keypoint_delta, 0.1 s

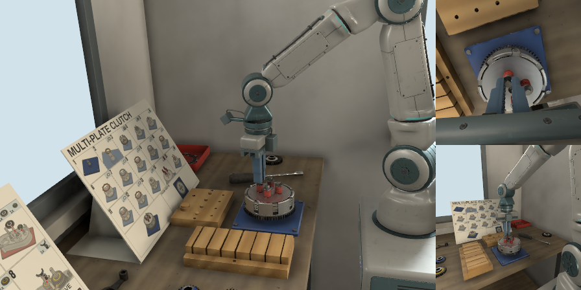R 78 470 1005, 1 100 0, 45 0 89, 9. Base. Camera 1402, -2 35 94, 100 6 0

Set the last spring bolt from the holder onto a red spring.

R499501501498500512505500484 B500500500
